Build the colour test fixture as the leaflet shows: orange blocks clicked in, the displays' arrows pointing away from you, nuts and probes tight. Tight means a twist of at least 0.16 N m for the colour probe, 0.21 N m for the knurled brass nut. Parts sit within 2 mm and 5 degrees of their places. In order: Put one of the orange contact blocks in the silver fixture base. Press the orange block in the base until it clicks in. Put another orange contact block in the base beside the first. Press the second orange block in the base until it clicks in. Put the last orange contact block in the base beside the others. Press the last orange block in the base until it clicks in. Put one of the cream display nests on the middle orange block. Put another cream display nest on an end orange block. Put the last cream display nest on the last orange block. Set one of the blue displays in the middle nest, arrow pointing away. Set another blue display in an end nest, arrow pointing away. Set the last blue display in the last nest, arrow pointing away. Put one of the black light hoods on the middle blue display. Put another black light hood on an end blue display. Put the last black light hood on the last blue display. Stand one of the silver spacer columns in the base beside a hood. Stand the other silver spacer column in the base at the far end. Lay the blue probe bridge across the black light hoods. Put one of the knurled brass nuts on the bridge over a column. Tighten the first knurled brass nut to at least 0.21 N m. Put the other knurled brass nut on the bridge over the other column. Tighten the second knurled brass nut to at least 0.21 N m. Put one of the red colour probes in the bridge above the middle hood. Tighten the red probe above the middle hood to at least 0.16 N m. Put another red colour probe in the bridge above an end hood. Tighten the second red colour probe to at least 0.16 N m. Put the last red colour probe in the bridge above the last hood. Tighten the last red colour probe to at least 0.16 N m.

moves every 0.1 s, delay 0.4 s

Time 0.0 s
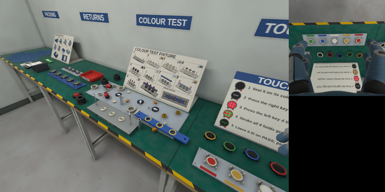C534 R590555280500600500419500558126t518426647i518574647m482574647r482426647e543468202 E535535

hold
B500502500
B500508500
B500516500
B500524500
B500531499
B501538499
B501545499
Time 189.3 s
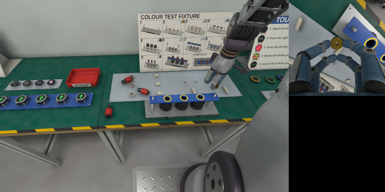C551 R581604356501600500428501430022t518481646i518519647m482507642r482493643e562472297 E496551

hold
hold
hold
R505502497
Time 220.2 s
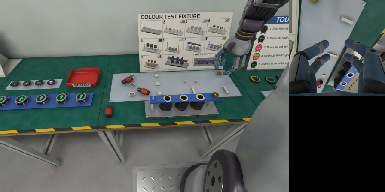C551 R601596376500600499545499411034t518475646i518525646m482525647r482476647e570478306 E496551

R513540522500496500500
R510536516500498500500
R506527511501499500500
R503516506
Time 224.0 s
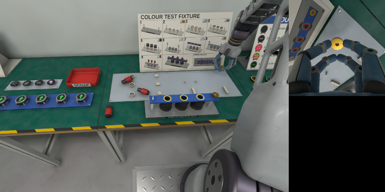C551 R613613400500600501574500432023t518482646i518520646m482508643r482492643e580499327 E496551

R469490482499453500500i500490497m500500499
R468495482500453501500i500491497m500501500r500499500
R469498481500453501500t500506498i500492498m500503501r500497501
R469499481500453500500t500505498i500493498
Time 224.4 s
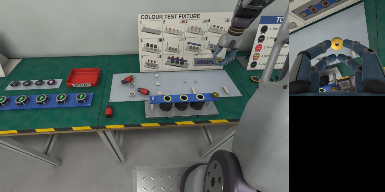C551 R601601393501600500599500488023t518481647i518520646m482508644r482492643e572487318 E496551

R468500482499453500500
R468500482499453500500t500506498i500491497r500500499
R469500482500453500500t500507498i500490497m500498499r500502499
R469500481500453500500t500509497i500488496m500496498r500504498
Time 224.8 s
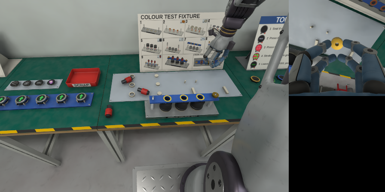C551 R587599385500600501583500556023t518481647i518521647m482510644r482490644e564481311 E496551

R468500482500453500500i500487496m500495498r500504499
R468500482499453500500m500497499
R469500482499453501500t500508497i500488496m500499500r500501500
R469500481500453501500i500489496m500501500r500499500
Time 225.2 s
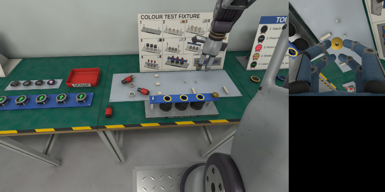C551 R573599378500600500526500597023t518482647i518520647m482509644r482491643e558476305 E496551

R469499481500453500500t500506498i500491497m500502501r500498501
R468499482500452500500m500503501r500497501
R468500482499453500500m500502501r500498501
R469500482500453500500r500499500
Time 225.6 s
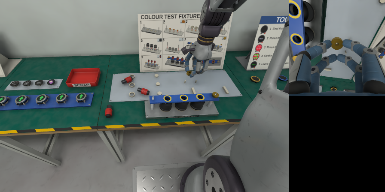C551 R561599371500600500464500593023t518482647i518520647m482507643r482493643e553473301 E496551

R469500482500453500500t500507498i500490497m500499500r500501500
R469500481499453500500
R468500481499453500500
R468500481500453501500
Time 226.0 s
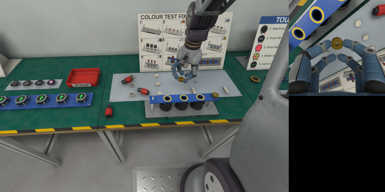C551 R547599363501600500412500547023t518482647i518521646m482509644r482490644e548470295 E496551

R469500482500453501500t500506498i500492497m500501500r500499500
R469500482500453500500t500505498i500493498m500503501r500497501
R468499481500453500500t500504498i500494498m500504501r500496501
R468500481499453500500m500503501r500497501
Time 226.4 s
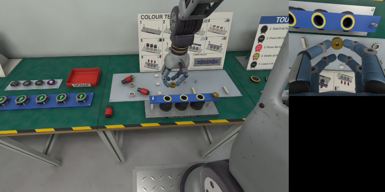C551 R531599354500600500405500469023t518482647i518520647m482509644r482491644e541468289 E496551

R470500483499455500500t500507498i500491497m500499499r500502499
R473500484500458501500t500509497i500487496m500494498r500506498
R477500486500464501500t500510497i500486495m500493497r500507497
R481500489500472500500t500510497i500485495m500494498r500506498
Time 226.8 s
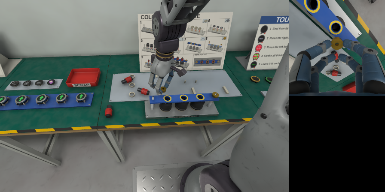C551 R519599347500600501441501419024t518481647i518521646m482511645r482489645e538467285 E496551

R486500492500480500500i500486495m500497499r500503499
R491499495500487501500t500509497i500487496m500499500r500501500
R495499498499493501500t500507498i500489497m500501501r500499501
Rt500506498i500491498m500503501r500497501
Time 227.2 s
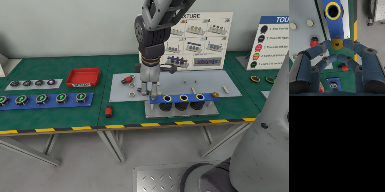C551 R507599340500600500496500400023t518482646i518520646m482507643r482493643e535467282 E496551

Rt500505498i500493498m500504501r500496501
R500500500500500500500t500504499i500494499m500505502r500495502
Rt500503499i500495499m500504502r500495502
R504501501t500505499i500493498m500501501r500499501
